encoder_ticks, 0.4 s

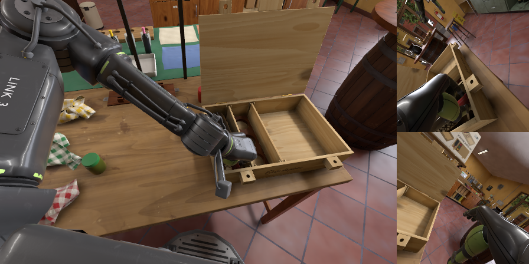R joints -29 63 58 124 76 -62 5, 404 -443 227, 41 4 -91, 90 11 41, 96, tips 15 -12 123, 21 106 124, 4 106 125, -13 107 122, -28 104 102. L joints 107 17 -118 126 47 -44 61, 347 -52 72, 17 6 -98, -37 93 0, 8, tips 15 -31 124, 15 -63 125, 7 -45 63, -10 -43 56, -22 -41 51. Torso joints 364. Base. Head 10 52. Camera 94 10 526, 61 11 -79, 17 -98 0
1717,2764,2703,3460,2918,1339,2108,96,15,-12,123,21,106,124,4,106,125,-13,107,122,-28,104,102,3269,2242,701,3487,2578,1549,2743,8,15,-31,124,15,-63,125,7,-45,63,-10,-43,56,-22,-41,51,364,0,0,2048,2162,2640

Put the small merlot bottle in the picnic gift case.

1717,2764,2703,3460,2918,1340,2108,96,15,-12,123,21,106,124,4,106,125,-13,107,122,-28,104,102,3257,2242,698,3483,2566,1546,2745,0,18,-63,110,22,-31,109,7,-44,63,-10,-44,56,-21,-41,51,364,0,0,2048,2162,2640
